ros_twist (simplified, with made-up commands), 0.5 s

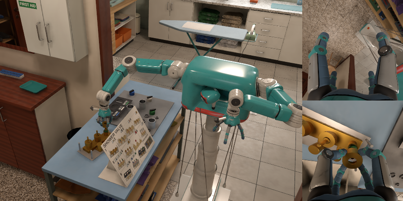R 310 -654 125, 1 0 -100, -82 57 -1, 38, tips 0 -26 123, 25 0 123, 0 25 123, -26 0 123. L 396 140 390, 0 0 -100, 0 -100 0, 126, tips 0 73 123, 73 0 123, 0 -73 123, -73 0 123. Base. Camera 1620 228 1348, -77 -33 -55, -40 91 2

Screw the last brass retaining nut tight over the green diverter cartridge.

right_twist: {linear: {x: 0.000, y: -0.001, z: -0.076}, angular: {x: 0.00, y: 0.00, z: 0.00}}
right_gripper: {position: 0.023}
right_thumb: {thumb_x: 0.000, thumb_y: 0.000, thumb_z: 0.000}
right_index: {index_x: 0.000, index_y: 0.000, index_z: 0.000}
right_middle: {middle_x: 0.000, middle_y: 0.000, middle_z: 0.000}
right_ring: {ring_x: 0.000, ring_y: 0.000, ring_z: 0.000}
left_twist: {linear: {x: 0.000, y: 0.000, z: 0.000}, angular: {x: 0.00, y: 0.00, z: 0.00}}
left_gripper: {position: 0.126}
left_thumb: {thumb_x: 0.000, thumb_y: 0.000, thumb_z: 0.000}
left_index: {index_x: 0.000, index_y: 0.000, index_z: 0.000}
left_middle: {middle_x: 0.000, middle_y: 0.000, middle_z: 0.000}
left_ring: {ring_x: 0.000, ring_y: 0.000, ring_z: 0.000}
cmd_vel: {linear: {x: 0.000, y: 0.000}, angular: {z: 0.000}}
